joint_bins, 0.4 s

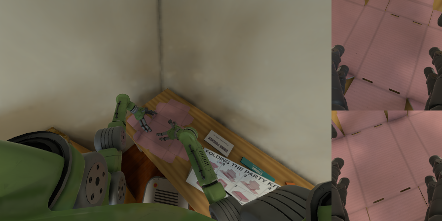R joints -27 -47 74 65 34 -66 82, 452 57 127, 43 48 -76, 74 -67 0, 126, tips 18 -74 147, 18 74 147, -18 74 147, -18 -74 147. L joints 19 -2 79 1 75 -116 15, 505 187 125, -3 -64 -77, -100 4 0, 126, tips 18 73 147, 18 -74 147, -18 -74 147, -18 74 147. Torso joints 801. Base. Camera 105 13 839, 59 10 -80, 16 -99 0

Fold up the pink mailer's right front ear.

115 133 128 123 118 132 141 255 128 128 128 128 128 128 128 128 128 128 128 128 124 142 76 139 112 162 98 255 128 128 128 128 128 128 128 128 128 128 128 128 128 128 128 128
